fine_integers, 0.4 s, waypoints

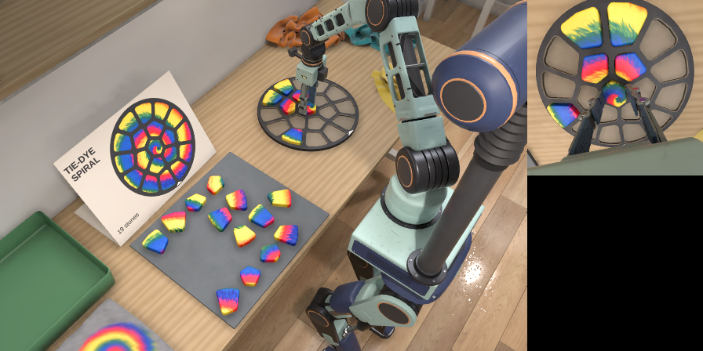R 512 -270 42, 0 0 -100, 12 -99 0, 48. Base. Camera -95 760 1224, 36 -47 -80, -79 -61 0
51223,-27025,4181,-31348,-1833,5,4796,0,0,0

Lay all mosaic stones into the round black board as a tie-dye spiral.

51188,-27013,3783,-31352,-1839,0,4557,-22,3,0
